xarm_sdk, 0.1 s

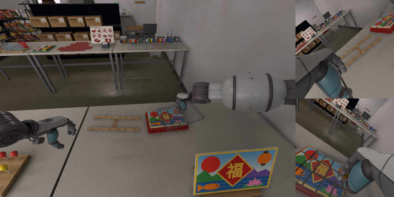R 655 -407 124, 0 0 -100, 98 -21 0, 7, tips 22 44 152, 31 70 154, 5 73 154. L 640 230 156, 0 0 -100, -87 48 0, 52, tips 21 -22 153, 30 -94 155, 6 -95 155. Base. Camera 194 -28 679, 73 -25 -63, -33 -94 0
right.set_servo_cartesian([655.4, -407.2, 123.5, 179.9, -0.3, 77.8])
right.set_gripper_position(53)
right.move_thumb(22.3, 43.6, 152.4)
right.move_index(30.7, 70.0, 153.6)
right.move_middle(5.3, 73.0, 153.8)
left.set_servo_cartesian([640.4, 230.1, 155.5, 179.9, 0.1, -119.0])
left.set_gripper_position(374)
left.move_thumb(20.9, -21.6, 153.0)
left.move_index(29.7, -94.4, 154.8)
left.move_middle(5.8, -94.5, 154.7)
base.move(0.0, 0.0, 0.0)

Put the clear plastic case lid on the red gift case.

right.set_servo_cartesian([677.8, -361.0, 123.5, 179.9, -0.3, 68.8])
right.set_gripper_position(0)
right.move_thumb(25.6, 74.6, 139.5)
right.move_index(29.4, 51.1, 144.9)
right.move_middle(6.9, 61.3, 148.9)
left.set_servo_cartesian([639.9, 230.1, 154.9, 179.9, 0.0, -119.0])
left.set_gripper_position(379)
left.move_thumb(21.0, -21.6, 153.0)
left.move_index(29.7, -94.5, 154.7)
left.move_middle(5.8, -94.7, 154.7)
